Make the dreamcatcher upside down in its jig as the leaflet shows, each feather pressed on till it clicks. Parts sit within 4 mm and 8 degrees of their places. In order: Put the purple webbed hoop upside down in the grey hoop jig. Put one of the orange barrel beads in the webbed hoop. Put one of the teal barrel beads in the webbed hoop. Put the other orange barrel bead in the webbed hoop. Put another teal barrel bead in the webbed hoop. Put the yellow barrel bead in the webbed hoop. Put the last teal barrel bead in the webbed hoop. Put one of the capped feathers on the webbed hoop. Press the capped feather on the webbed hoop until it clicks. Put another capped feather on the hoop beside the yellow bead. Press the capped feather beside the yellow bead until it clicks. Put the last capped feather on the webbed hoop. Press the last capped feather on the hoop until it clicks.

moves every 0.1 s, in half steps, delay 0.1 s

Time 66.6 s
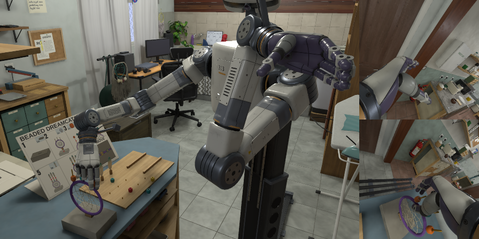C523 R425644449495599490530492405037t515521624i524573625m506573625r490540563l479539559e457604546 L548525355463530412410513542096t515512623i521394624m504394625r487393622l472396602e525594397

R500450500r500500502
R507456503r500500502
R516476505500502500500e496490518
R537504513498508501500
R558528522498514504500
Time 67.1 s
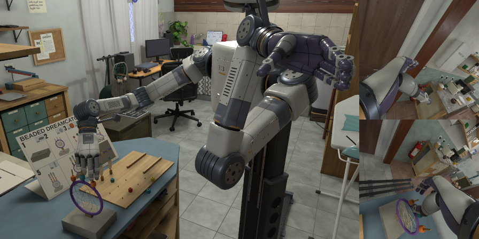C523 R426634449494599489529492405037t515521624i524573625m506573625r490540566l479539559e455601548 L548525355463530412410513542096t515512623i521394624m504394625r487393622l472396602e525594397

R574546533499518506500
R582556542497522507500
R584562548497522507500
R579566554497522507500
R568566559497522507500
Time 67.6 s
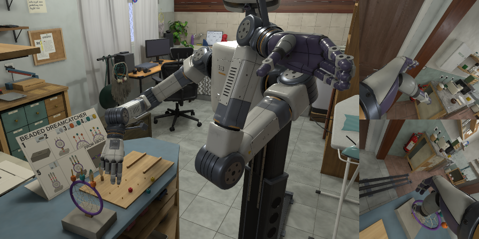C523 R445646458487599489513491401037t515521624i524573625m506573625r490540566l479539559e464608566 L548525355463530412410513542096t515512623i521394624m504394625r487393622l472396602e525594397

R561570567497522507500
R553570573499524508500
R544570577500524507500
R534570581500522507500
R525570586500522507500
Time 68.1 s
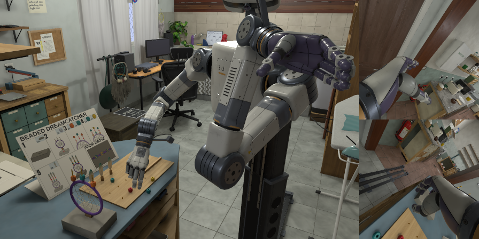C523 R460664477479597491492489401037t515521624i524573625m506573625r490540566l479539559e482613586 L548525355463530412410513542096t515512623i521394624m504394625r487393622l472396602e525594397

R520568585500522507500
R513562579500520507500
R507550561500516507500
R505538541502512506500
R502522523
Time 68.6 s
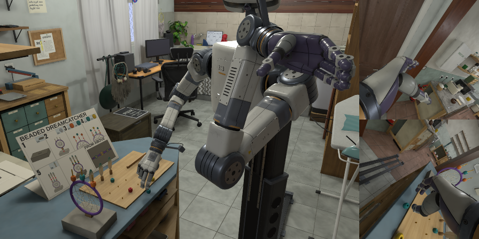C523 R464681497472596495475488404037t515521624i524573625m506573625r490540566l479539559e501612600 L548525355463529412410513542096t515512623i521394624m504394625r487393622l472396602e525594397

R500512510501504502500
hold
hold
R501500502
hold
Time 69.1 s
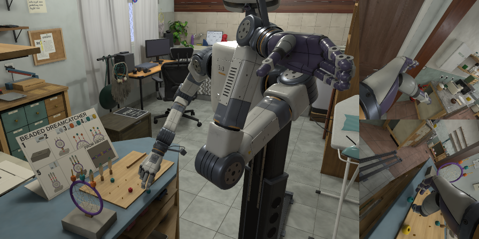C523 R464684500470595497472488405037t515521624i524573625m506573625r490540566l479539559e505613600 L548525355463530412410513542096t515512623i521394624m504394625r487393622l472396602e525594397

hold
R497518500t500505500i500496500m500495500
R496534498
R496536498i500496500
R499528498t500504500i500496500m501495500
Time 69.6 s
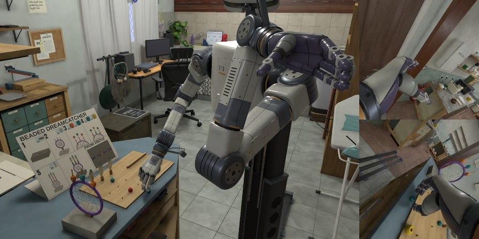C523 R464687501470595497472488405030t515524624i524570625m506569625r490540566l479539559e506615599 L548525355463530412410513542096t515512623i521394624m504394625r487393622l472396602e525594397

R500516500t500504500i500496500m501495500
R500506500i500496500m500495500
Rt501504500i500495500m500495500
Rt501504500i500496500m500495500
Rt501505500i500495500m500495500
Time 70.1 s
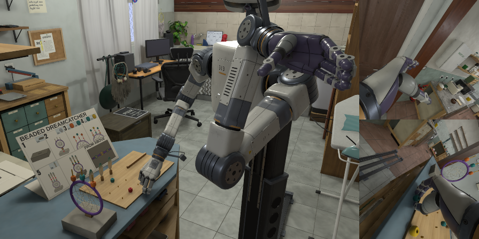C523 R464691500470595497472488405020t514528624i524564625m506562625r490540566l479539559e506616598 L549525355463529412410512542096t515512623i521394624m504394625r487393622l472396602e525594397

Rt501505500i500495500m500495500
Rt501505500i500495500m500495500
Rt501500500i499500500m500495500
Rt502505499i499498499m500499499
R498502501t502510497i499496498m499498498r500500498l500501498
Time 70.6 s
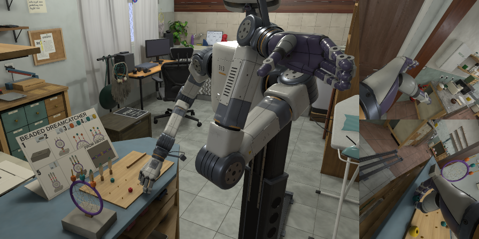C523 R464691500470595497472488405012t513531625i524559626m507556626r490540566l479539559e506616598 L549525355463529412410513542096t515512623i521394624m504394625r487393622l472396602e525594397

R498488501t503514496i499494498m499498498r500500497l500500497
R496468498
R486444491t502507498r500500497l501500497
R474426482500502500500i498492498m501500500r500500497
R463416473t501505499l501501498
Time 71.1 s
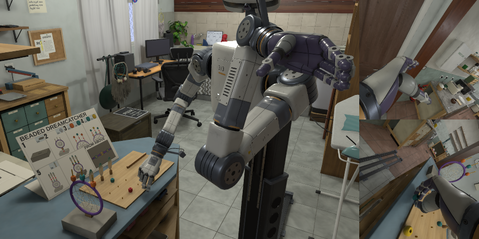C523 R463685500470595497472488405007t514535624i524561626m506554624r490540563l479539556e504614599 L548525355463529412410513542096t515512623i521394624m504394625r487393622l472396602e525594397

R456414467500502500500r500500497l500500498
R450414465500502500500
R447416464500502500500t501507498r500501497l500501498
R445418461500502500500
R443420460500502500500
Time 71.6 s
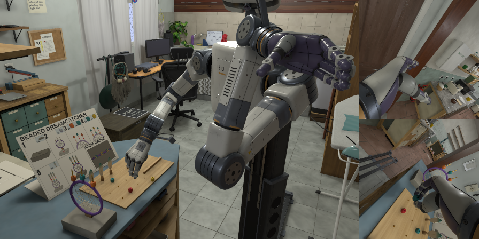C523 R451662491470595498470488405008t513533624i524560626m507554624r490540559l479540553e490610596 L548525355463529412410513542096t515512623i521394624m504394625r487393622l472396602e525594397

R441424456500502500500t502507498r499501499l500501499
R437428454500504500500
R433434452
R432438451500502500500m500501500r500501499
R425444448500502500500
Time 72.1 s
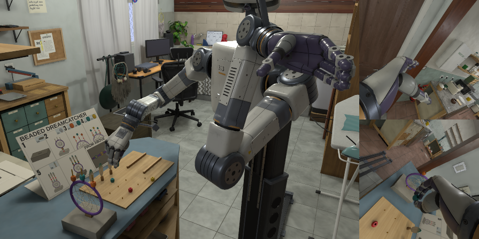C523 R435643480470595499467488406008t513533624i524560626m507554624r490542557l479541552e476610583 L548525355463530412410513542096t515512623i521394624m504394625r487393622l472396602e525594397

R424452446
R420458444500504500500
R422466443t502508498m500499500r500501499
R427478447498502501500t502509498i499492497
R437488454498502501500t502510497i499491497m500498500
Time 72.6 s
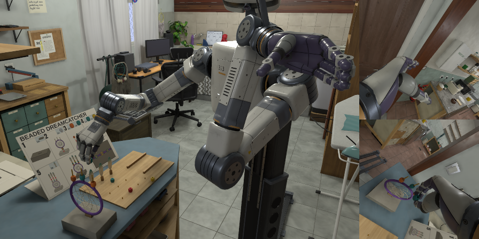C523 R414630465471596500465489407009t513534624i524560626m507555624r490542556l479541551e463608563 L548525355463530412410513542096t515512623i521394624m504394625r487393622l472396602e525594397

R455496469
R471500481t502511497i498491497
R487502492
R496502498t503507498i498492497m499500500
R497502500
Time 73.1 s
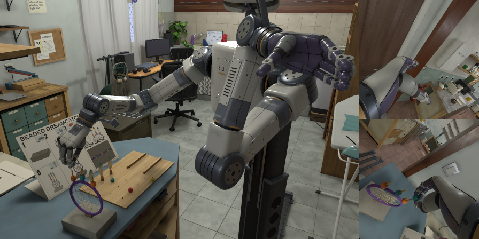C523 R404629458470596500464489407007t513534624i524559626m507554625r490543556l479541551e459607552 L548525355463530412410513542096t515512623i521394624m504394625r487393622l472396602e525594397

hold
hold
Rt502506499i499494498m500498499
Rt502504499i499495498m500499499r500499502l500500501
R497508502495500494500l500499502
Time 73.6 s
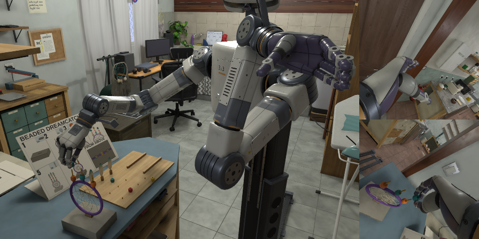C523 R403629457470595499464488407008t513533624i524559625m506554625r490543556l479541551e459607552 L548525355463530412410513542096t515512623i521394624m504394625r487393622l472396602e525594397

R491516504489500488500t503506499r500499502
R491522504489500488500t502507499i498494499m500499500
R494524502t502506499i498495499m501500500
R499528498r500500501
R502534499t502506498i499494498m500499500
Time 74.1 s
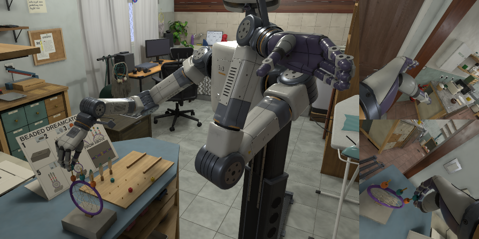C523 R402633458477597494464485408008t514533625i524560626m506553624r490542558l478540553e460608553 L548525355463530412410513542096t515512623i521394624m504394625r487393622l472396602e525594397

R502532499t502508498i499493498r499500500
R500524500r500501498l500501499
R498512501m500498499
Rr500501498
Rt502509497i498492497l501500499
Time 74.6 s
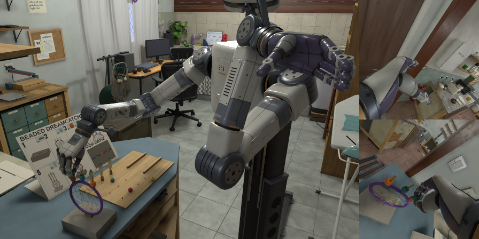C523 R402640458477597493464485408008t514533624i524560626m506553624r490542558l478541552e462610553 L548525355463530412410513542096t515512623i521394624m504394625r487393622l472396602e525594397

Rt502510497i498491497m500498499
Rt502508498i499493498l500500499
Rt501503500i500498500m500499500l499500500
Rt500499500i500501500m500501500l500500501
Rt500497500i500503500m500504500l500500501
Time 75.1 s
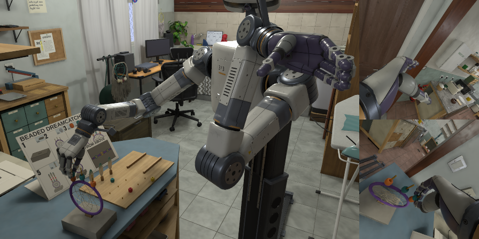C523 R402640458477597493464485408008t513533624i524560626m506553624r490543557l478541551e462610553 L548525355463529412410513542096t515512623i521394624m504394625r487393622l472396602e525594397

Rt500495500i500505500m500506500
Rt501485500i500514499m500518501r500498503l500500502
Rt502490500i499511499r500497504l501498505
Ri499507500r500498507l501499504
Rt501500500i500501500
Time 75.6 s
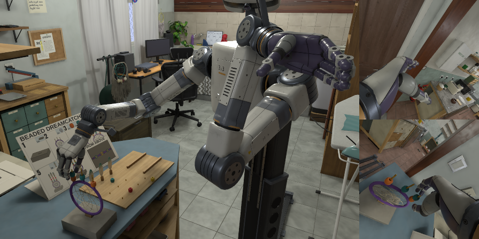C523 R402640458477597494464485408035t514521624i524573625m506570625r490540560l478540555e462610553 L548525355463530412410513542096t515512623i521394624m504394625r487393622l472396602e525594397

Rr500500504l500500502
R500496500
R500486500r500500502
R500474500l501500501
R504462502
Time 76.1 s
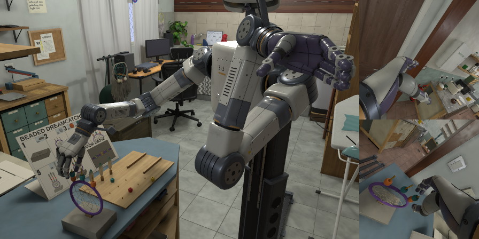C523 R402638458477597493464485408036t515521625i524573625m506572625r490540565l478540558e462610553 L548525355463530412410513542096t515512623i521394624m504394625r487393622l472396602e525594397

R513456511l501500501
R531462529502502499500l500499501
R551478550503502500500
R567494565501502502500
R576508574501502502500
